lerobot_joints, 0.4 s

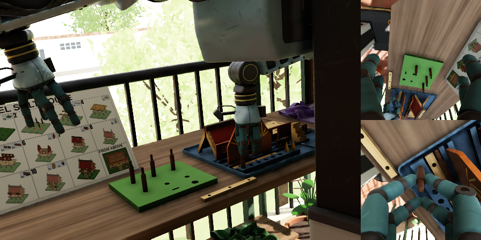R joints 28 63 -72 129 45 -77 108, 283 -205 71, 0 0 -100, 75 -66 0, 7, tips 19 -12 130, 19 12 131, -19 5 128, -19 -6 128. L joints 47 71 -47 115 88 -88 -137, 423 277 258, 2 -21 -98, 100 7 0, 112, tips 19 66 131, 19 -66 131, -19 -66 131, -19 66 131. Torso joints 799. Base. Camera -298 556 398, 73 -65 -23, -68 -73 -11
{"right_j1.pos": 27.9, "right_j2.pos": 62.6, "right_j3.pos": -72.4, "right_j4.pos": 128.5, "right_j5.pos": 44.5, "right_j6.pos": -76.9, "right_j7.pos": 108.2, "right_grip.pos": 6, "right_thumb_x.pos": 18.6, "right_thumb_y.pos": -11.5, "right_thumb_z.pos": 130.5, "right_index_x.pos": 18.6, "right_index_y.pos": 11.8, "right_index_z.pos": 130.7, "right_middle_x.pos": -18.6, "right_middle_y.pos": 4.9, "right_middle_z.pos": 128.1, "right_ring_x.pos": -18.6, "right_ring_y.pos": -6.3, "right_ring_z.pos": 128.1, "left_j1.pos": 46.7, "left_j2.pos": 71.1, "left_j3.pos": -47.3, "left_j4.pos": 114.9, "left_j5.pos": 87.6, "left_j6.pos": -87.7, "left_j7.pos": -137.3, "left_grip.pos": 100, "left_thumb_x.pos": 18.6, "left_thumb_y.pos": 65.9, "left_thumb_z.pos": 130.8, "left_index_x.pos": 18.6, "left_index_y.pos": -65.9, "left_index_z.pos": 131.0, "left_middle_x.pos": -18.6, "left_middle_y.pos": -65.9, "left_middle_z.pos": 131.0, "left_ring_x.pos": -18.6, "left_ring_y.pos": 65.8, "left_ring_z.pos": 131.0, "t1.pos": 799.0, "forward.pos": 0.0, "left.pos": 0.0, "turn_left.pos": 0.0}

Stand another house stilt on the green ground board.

{"right_j1.pos": 34.5, "right_j2.pos": 51.0, "right_j3.pos": -71.2, "right_j4.pos": 126.0, "right_j5.pos": 48.1, "right_j6.pos": -87.6, "right_j7.pos": 111.4, "right_grip.pos": 0, "right_thumb_x.pos": 18.6, "right_thumb_y.pos": 0.9, "right_thumb_z.pos": 125.1, "right_index_x.pos": 18.6, "right_index_y.pos": -7.2, "right_index_z.pos": 121.7, "right_middle_x.pos": -18.6, "right_middle_y.pos": -6.8, "right_middle_z.pos": 122.1, "right_ring_x.pos": -18.6, "right_ring_y.pos": 5.1, "right_ring_z.pos": 122.3, "left_j1.pos": 46.7, "left_j2.pos": 71.0, "left_j3.pos": -47.3, "left_j4.pos": 114.8, "left_j5.pos": 87.6, "left_j6.pos": -87.7, "left_j7.pos": -137.4, "left_grip.pos": 99, "left_thumb_x.pos": 18.6, "left_thumb_y.pos": 65.9, "left_thumb_z.pos": 130.8, "left_index_x.pos": 18.6, "left_index_y.pos": -66.2, "left_index_z.pos": 131.1, "left_middle_x.pos": -18.6, "left_middle_y.pos": -66.2, "left_middle_z.pos": 131.1, "left_ring_x.pos": -18.6, "left_ring_y.pos": 66.4, "left_ring_z.pos": 130.9, "t1.pos": 799.1, "forward.pos": -0.1, "left.pos": 0.1, "turn_left.pos": 0.0}
